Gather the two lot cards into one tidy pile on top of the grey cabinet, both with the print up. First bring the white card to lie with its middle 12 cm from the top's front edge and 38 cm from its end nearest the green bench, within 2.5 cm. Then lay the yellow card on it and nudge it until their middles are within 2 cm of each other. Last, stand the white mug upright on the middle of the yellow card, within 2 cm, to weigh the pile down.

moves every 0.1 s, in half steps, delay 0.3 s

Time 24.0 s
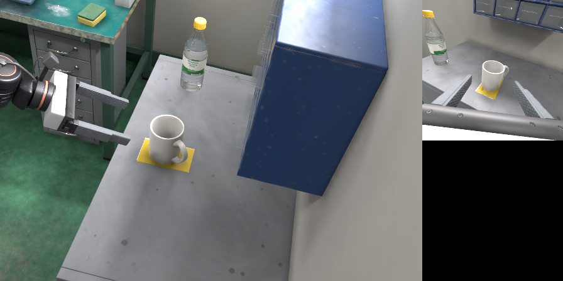C547 R485698443590542514515500401104

hold
hold
hold
hold
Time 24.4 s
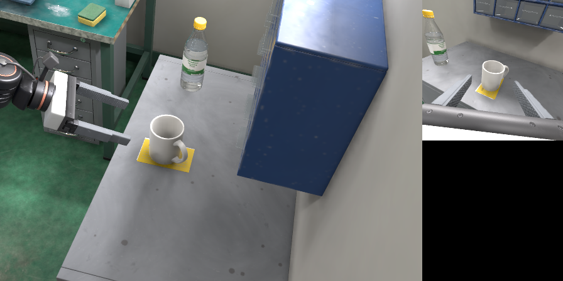C547 R485698443590542514515500401104

hold
hold
hold
hold
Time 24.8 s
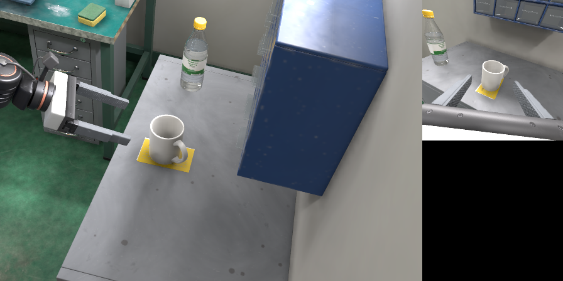C547 R485698443590542514515500401104

done
